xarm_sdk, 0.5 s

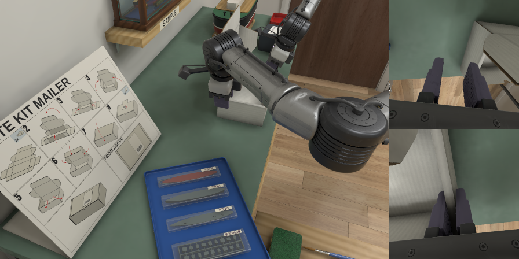R 505 86 858, 34 9 -94, 27 -96 0, 9. L 494 430 939, 7 -26 -96, 26 -93 27, 30. Base. Camera 158 1059 1451, 42 -62 -66, -82 -57 0
right.set_servo_cartesian([505.4, 86.3, 858.2, 179.8, -20.3, 15.5])
right.set_gripper_position(83)
left.set_servo_cartesian([493.7, 430.0, 939.3, 164.3, -0.1, 15.6])
left.set_gripper_position(274)
base.move(0.0, 0.0, 0.0)

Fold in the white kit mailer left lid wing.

right.set_servo_cartesian([505.7, 86.2, 858.1, 179.6, -20.2, 15.5])
right.set_gripper_position(60)
left.set_servo_cartesian([556.2, 442.6, 940.0, 157.3, 0.1, 15.5])
base.move(-0.1, 0.0, 0.0)
